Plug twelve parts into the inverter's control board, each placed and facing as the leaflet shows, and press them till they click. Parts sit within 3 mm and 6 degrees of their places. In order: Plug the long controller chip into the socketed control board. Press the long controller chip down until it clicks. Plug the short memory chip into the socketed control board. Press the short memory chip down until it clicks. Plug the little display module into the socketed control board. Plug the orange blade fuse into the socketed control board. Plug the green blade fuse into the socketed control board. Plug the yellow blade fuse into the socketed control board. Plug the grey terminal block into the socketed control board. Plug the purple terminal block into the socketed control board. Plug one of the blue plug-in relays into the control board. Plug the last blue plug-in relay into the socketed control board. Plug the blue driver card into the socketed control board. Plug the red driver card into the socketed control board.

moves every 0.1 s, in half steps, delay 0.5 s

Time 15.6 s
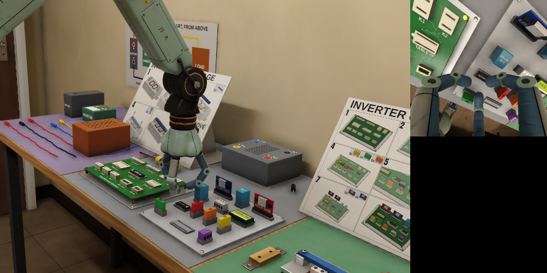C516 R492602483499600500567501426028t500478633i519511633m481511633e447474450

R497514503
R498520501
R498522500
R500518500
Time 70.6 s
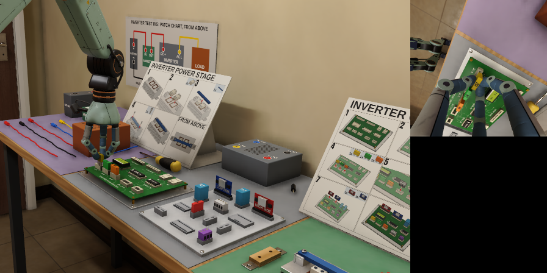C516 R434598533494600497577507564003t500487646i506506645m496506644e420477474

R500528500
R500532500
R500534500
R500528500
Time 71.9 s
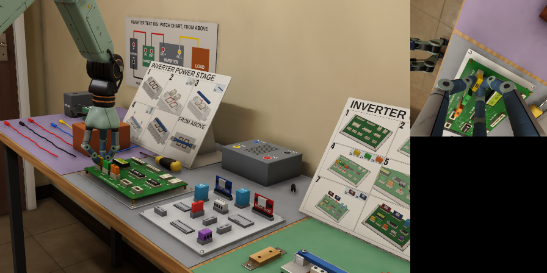C516 R434601533494600497577506564003t500488645i506506644m496506644e420478475

R500480500
R505462497500498500500t500494501i507503501m492503501
R529458480500488500500t500492501i509503501m490503502
R556464462502476500500t500495501i509503501m490503502
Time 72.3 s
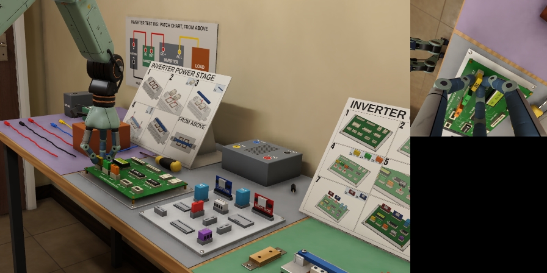C516 R434601533494600496577507564010t500484645i509508645m493508644e420478475

R581478446504464501500m493501502
R596492435504454499500i504501501
R601498432502446499500m497500501
R603500430502438499500
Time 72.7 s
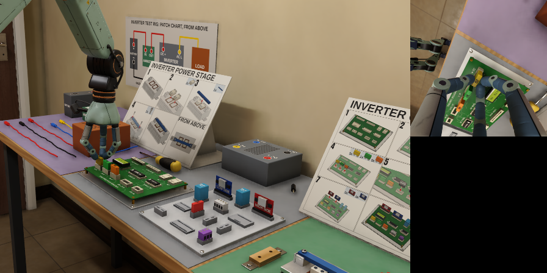C516 R435596532495600497576506565016t500481645i511509645m490509644e420474471

R603500432502434499500
R603500430502432499500
R601500432502432499500
R601500432502432499500
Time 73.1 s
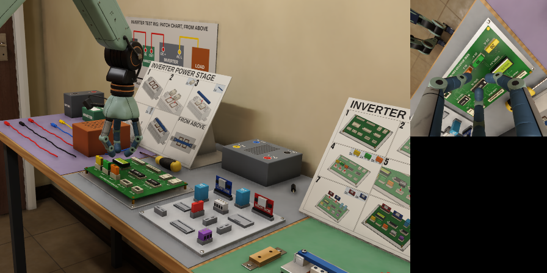C516 R454592519496600498553504585028t500477646i519512646m482511647e428471463

R600502434502436499500
R600502434502438499500
R598504433501444496500
R591508438501452496500
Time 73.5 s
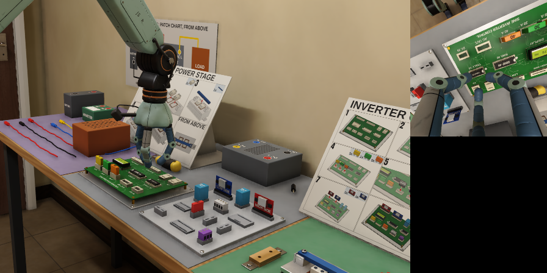C516 R480591502497600499499501600029t500477646i520512646m480511647e438471455

R576518448500462498500
R559526461500472498500
R534532477500484498500
R515532489500490498500
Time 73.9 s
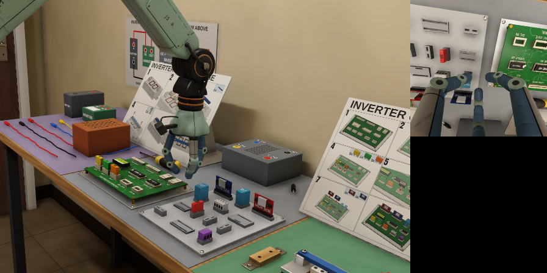C516 R499592489498600500459499591029t500477646i520512646m480511647e448475449

R502520499
hold
hold
R500500500
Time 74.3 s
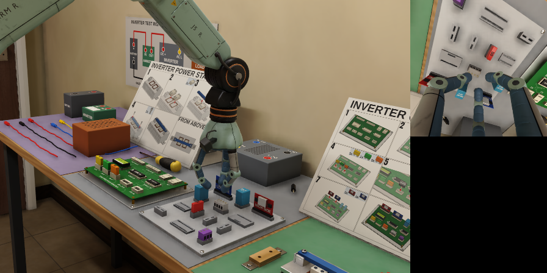C516 R515596479499600500437499578029t500477646i520512646m480511647e456481446

hold
R500506500
R500512500
R500516500500502500500
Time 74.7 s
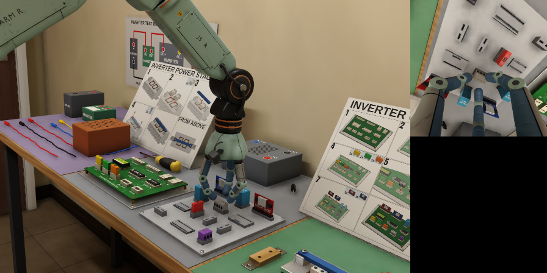C516 R516600479500600500435500576029t500477646i520512646m480511647e457482446

R500518500
R500516502
R500512502t500504501i496497500m505497500
R500508500
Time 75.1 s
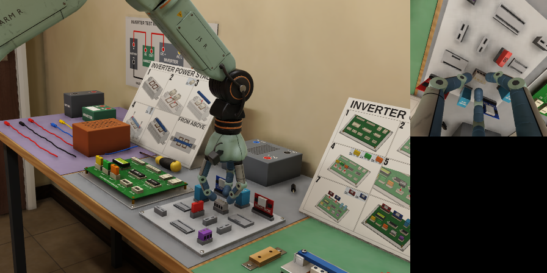C516 R516601479500600500435500576029t500477646i520512646m480511647e457483446

Rt500504500
Rt500506500i496498500m505497500
Rt500506500i496498500m505497500
Rt500501499i498499499m502499499
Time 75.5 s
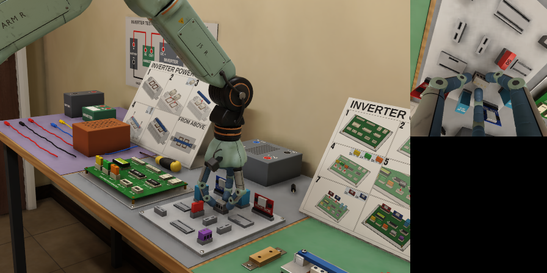C516 R516604479500600500435500576028t500478646i519511647m481511647e458485447

Rt500505496i491495495m510495494
Rt500511493i483491490m517491489
Rt500516492i479489487m521489486
Rt500514493
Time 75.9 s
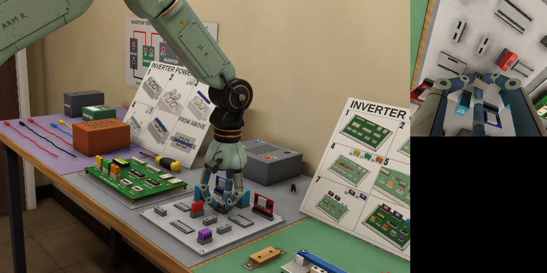C516 R516605479500600500435500576018t500483647i516509647m485508648e459485447

Rm519490488
R500498500
R500482500
R496460501
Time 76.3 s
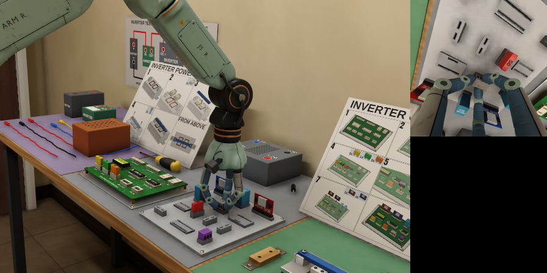C516 R516605479500600500435500576015t500485645i515508646m487507646e459485447

R484440508
R463434516
R431450531
R403470542
R391486550
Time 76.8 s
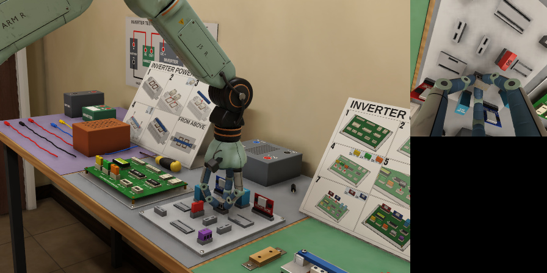C516 R516602479500600500435500576014t500485645i514508646m487507646e457483446

R389496551
R389500549
R389500549
R394504546
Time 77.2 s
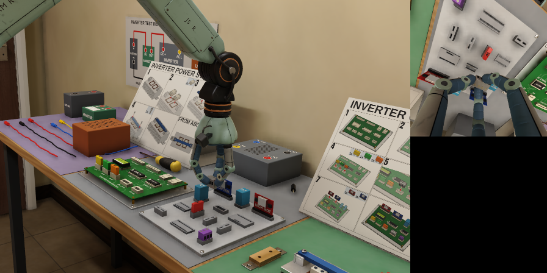C516 R505590484500600500435500576014t500485645i514508646m487507646e446472447

R401508544
R419518536m520491488
R438530528
R465536516
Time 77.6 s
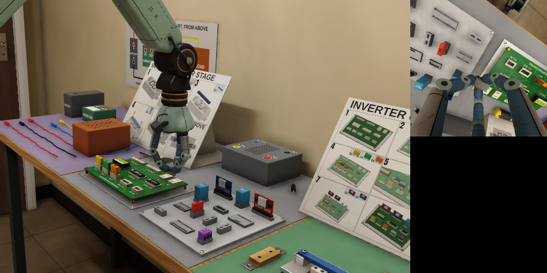C516 R480589495500600500435500576014t500485645i514508646m487507646e435465451

R486534507500500500500
R496520501
R500506500
hold
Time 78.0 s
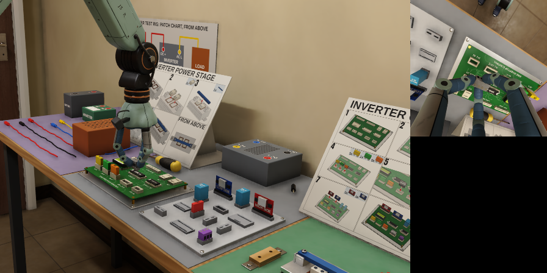C516 R460592503500600500435500576014t500485645i514508646m487507646e428465456

hold
R502502499501500504500
R504504499501498506500
R504504501501498506500t500512494i479491488
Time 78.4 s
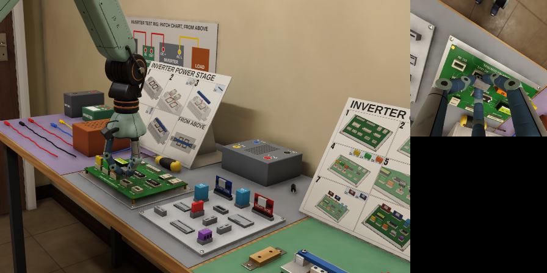C516 R456598505500600500435500576014t500485645i515508646m487507646e429467458

R502504500501500506500
R502506500501500504500
R502510500
R500508500
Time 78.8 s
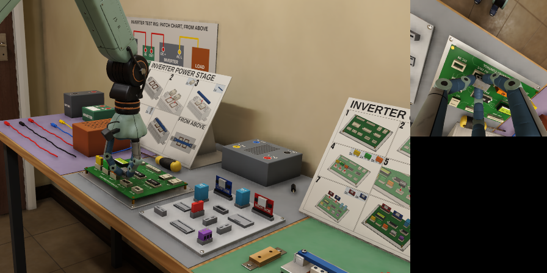C516 R457598505498600500435498576014t500485645i515508646m487507646e430468459

R500506500
R500508500
R500510500
R500508500
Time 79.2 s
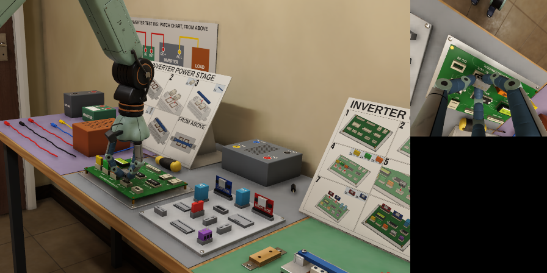C516 R457600505495600501435496576015t500485645i514508646m487507646e431469459

hold
hold
R500506500t500516492i475489484m525490484
R500512500t500525484i465482471m535483471
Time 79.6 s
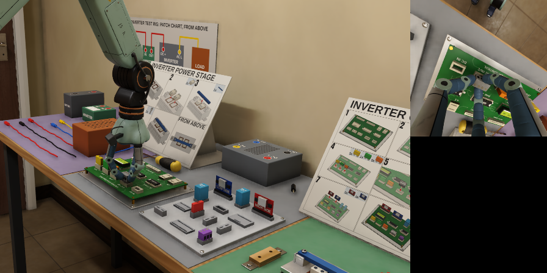C516 R457602505495600501435496576015t500485645i514508646m487507646e432470460

R500518500t500527482i463481467m537482468
R500522500
R498526501t500527481i464480469m535480468
R498530501t500527482
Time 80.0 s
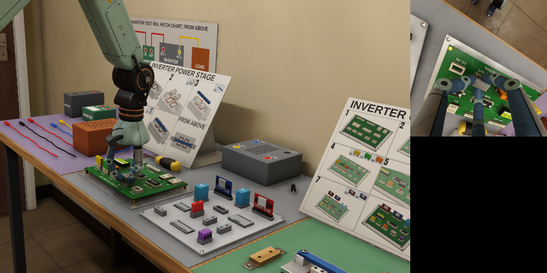C516 R457602505495600501435496576014t500485645i514508646m487507646e432471460

Rm535480469
R497526503
hold
hold
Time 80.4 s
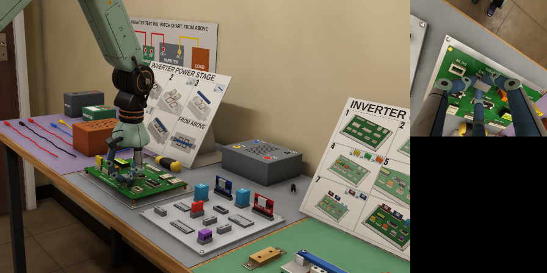C516 R457603504495600501435496576012t500487644i514507645m488507645e432471461

R497512505t500513493i480490488m520490487
R497502505t500499500i499500500m501500500
R497502505t500498500i502501500m499501500
Rt500497500i503502500m497502500
hold
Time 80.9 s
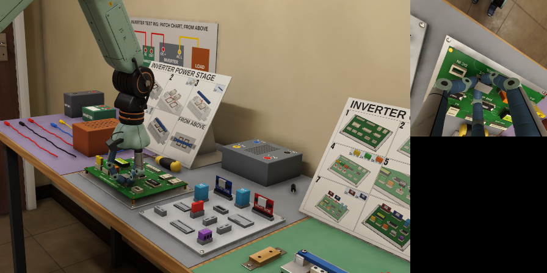C516 R458604504495600501435496576010t500489642i514505644m488505644e433472461

hold
R498482501t500501499i500501500
R501462496500502500500t500502499i499500500
R515450479498512500500m501500500
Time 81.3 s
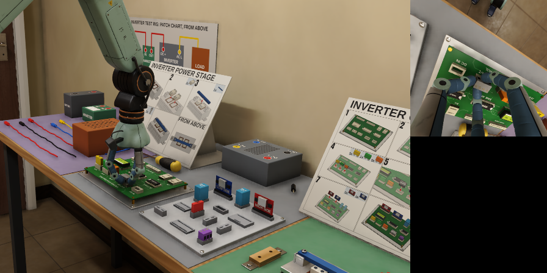C516 R457604504495600501435496576016t500485643i517505645m486505644e432471461

R532452460498526500500t500501500i500501500m498502500
R550466436499542498500t500496502i501503501m497503501
R566482415497556497500t500494503i502504501m496504501
R571494410496566499500t500494504m497503502
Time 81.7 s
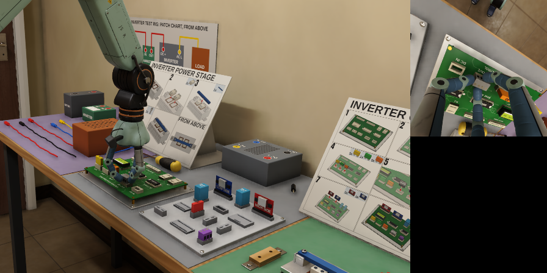C516 R457600504495600501435496576018t500484643i518506645m485506644e431469459

R572500406496574499500t500496502i502503501
R574500407497576497500t500497501m499502501
R572500408497578497500
R572502408497576497500
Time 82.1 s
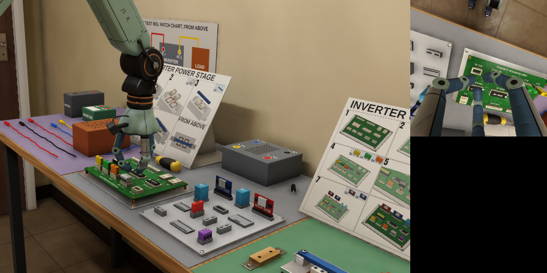C516 R468592491496600501461498592022t500482644i518509645m482509645e432463449

R572502408497574497500
R569504412497566497500
R563508419497556497500
R551516434499542498500
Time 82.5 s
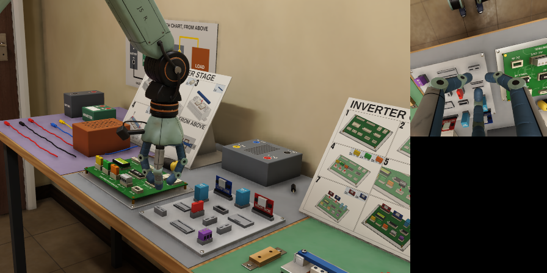C516 R484592471497600501518499598029t500477646i520511646m481511646e439463440

R541524450499530498500
R524532469498518500500
R510530486498510500500
R503518497
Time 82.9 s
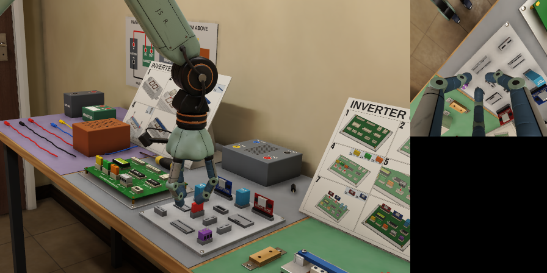C516 R500593451499600500564500577029t500477646i520511646m481512646e446465432

hold
hold
hold
R500508500
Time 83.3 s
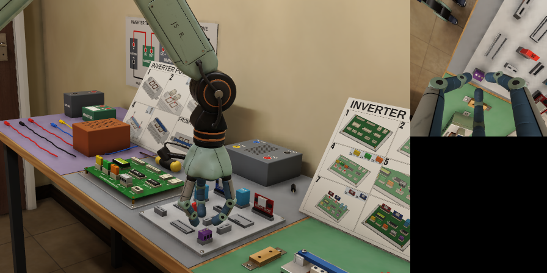C516 R506599444499600500576501565029t500477646i520511646m481512646e452469430

R499514498
R500518498
R500518500
R500516500
R500512500t500504500i496498500m504497500
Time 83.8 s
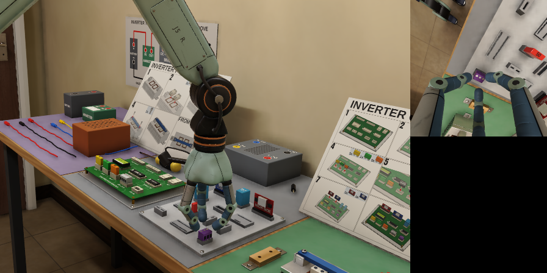C516 R506600444500600500576500565029t500477646i520511646m481512646e453470431

R500508500
Rt500504500
R500502500t500504500i496498500m504497500
Rt500504500i496498500m504498500
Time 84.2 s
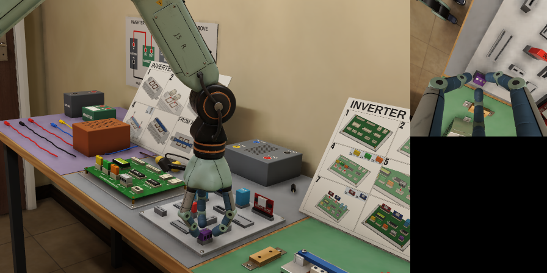C516 R506604443500600500576501565029t500477646i520511646m481512646e455472431

Rt500504500i496498500m504498500
Rt500502500i501500500m500501500
Rt500505498i492496496m508496496
Rt500511494i485491491m516491490
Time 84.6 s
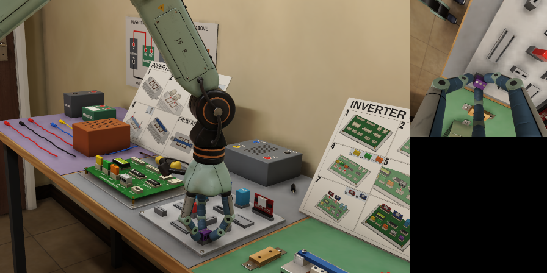C516 R506605443500600500576500565021t500481646i516509646m484509647e456473431

Rt500515492i479488487m522488486
Rm520489487
R500496500t500513493i480490488
R500480500
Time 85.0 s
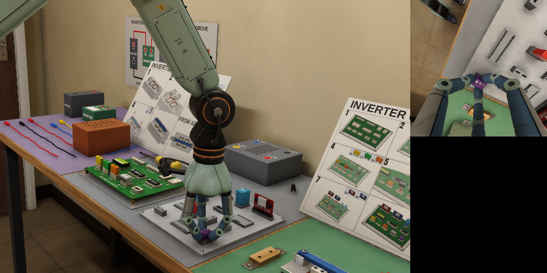C516 R506605443500600500576500565018t500484647i516509647m485508647e456473431

R497462503500504498500
R485448519500518498500
R467444541500534500500
R449460568500554502500
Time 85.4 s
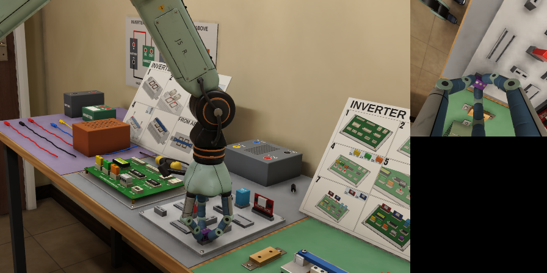C516 R506605443500600500576501565014t500486645i514507646m487507646e456473431

R432482586500570502500
R428494594500582500500
R428498594500588500500
R428500592502588500500
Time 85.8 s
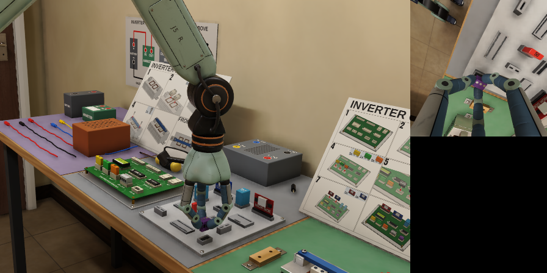C516 R503596446501600500582500558014t500486645i514507646m487507646e448466432

R428500592502586500500
R433502589502582500500
R436504585502574500500i480491488m520491488
R443510573500556500500
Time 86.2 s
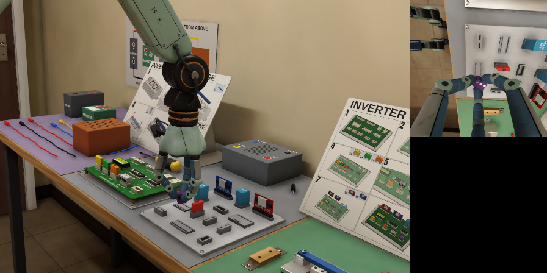C516 R489592465500600499600500507014t500486645i514507646m487507646e439462439

R455516557500540500500
R473524537502526500500
R488528518502514500500
R495520505
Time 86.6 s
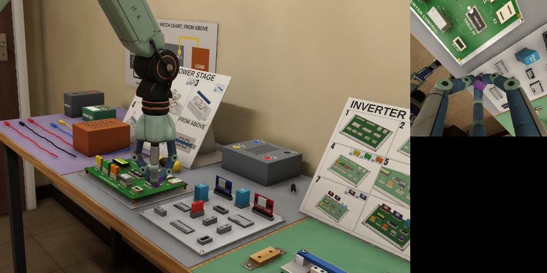C516 R473592485500600500584500446014t500486645i514507646m487507646e433463448

hold
hold
Ri479492488
hold
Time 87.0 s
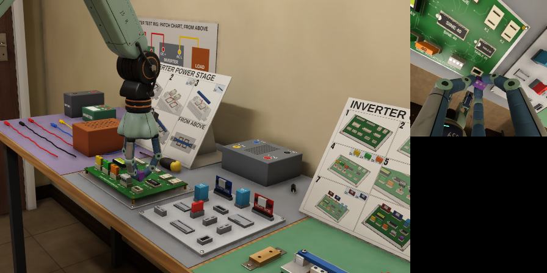C516 R464597496500600500566500425014t500486645i514507646m487507646e432466454

R500504500498500501500
R500506502496500501500
R500508502
R500508500
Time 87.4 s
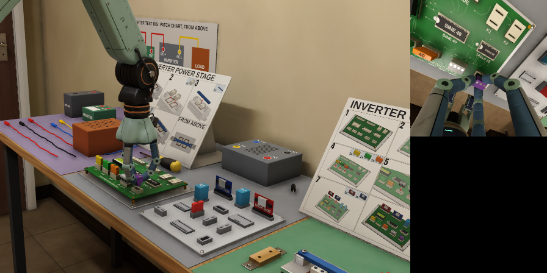C516 R464598496500600500566500425014t500486645i514507646m487507646e432466454

R500508498
R500508500
R500508500
R500508500
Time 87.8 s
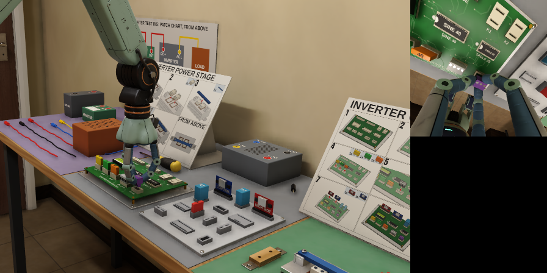C516 R464599496500600498566499425014t500486645i514508646m487507646e433467456

R500506500
hold
hold
R500506500t500516491i475489484m524489485
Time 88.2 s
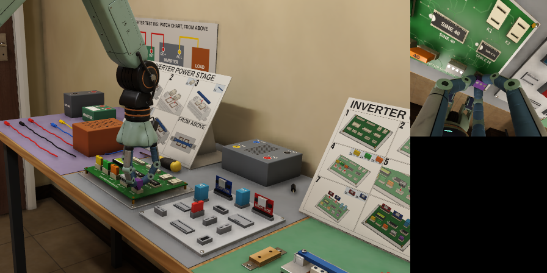C516 R464601496500600498566499425014t500486645i514508646m487507646e433469456

R500512500t500525484i465483471m534483472
R500516500t500527482i463482468m537481468
R500522500
R500524498
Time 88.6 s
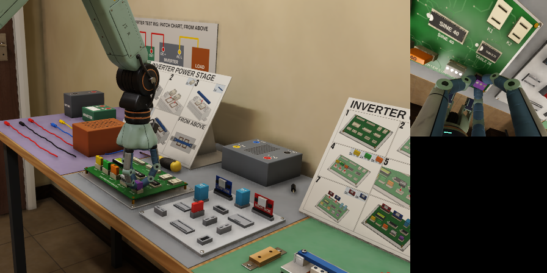C516 R464602496500600498566499425014t500486645i514508646m487507646e434469457

R500528498t500526482i465480470m536480468
R500528498
R500528498
hold
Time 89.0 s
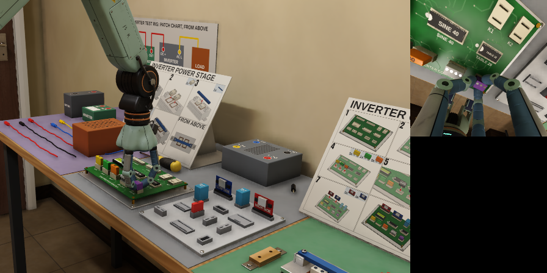C516 R464603496500600498566499425012t500488644i513508644m487507645e434470457

hold
R501514496t500514492i481488488m521490487
R501502496t500499500i499500500m501500500
R500502498t500498500i501501500m498501500
R500502498t500497500i502502500m497502500
hold
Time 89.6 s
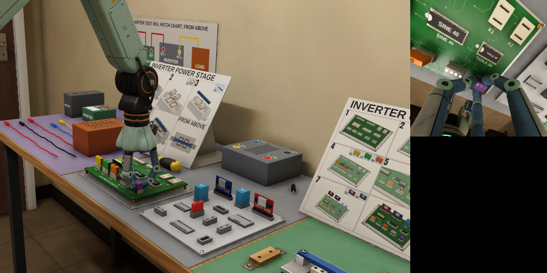C516 R464603497501600499566499425011t500489643i512508644m486505645e434470458

hold
hold
Ri500501500
R500490500
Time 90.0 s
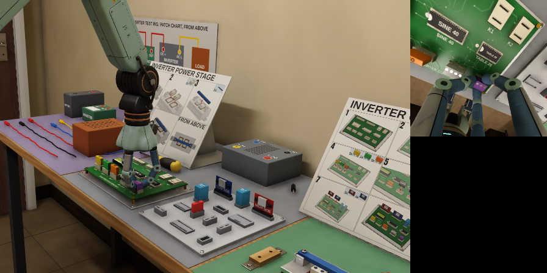C516 R464603496500600498566499425016t500486644i515508645m484505645e434470457

R500472500500498500500
R513456497500490500500t500494501i504503500m496504500
R536444494500474500500t500493502i505503501m495505501
R566452491500454502500t500492502m495505501
R594472488501436502500i504502502
